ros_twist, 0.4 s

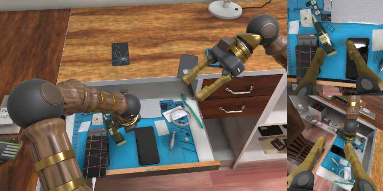R 430 12 351, -26 76 -59, 95 30 -3, 50. L 528 201 73, 36 8 -93, 28 -96 3, 57. Camera -19 187 812, 68 -7 -73, -10 -100 0

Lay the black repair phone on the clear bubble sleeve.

right_twist: {linear: {x: 0.000, y: 0.000, z: 0.000}, angular: {x: 0.00, y: 0.00, z: 0.00}}
right_gripper: {position: 0.050}
left_twist: {linear: {x: -0.143, y: -0.125, z: -0.017}, angular: {x: 0.11, y: -0.38, z: -0.39}}
left_gripper: {position: 0.081}
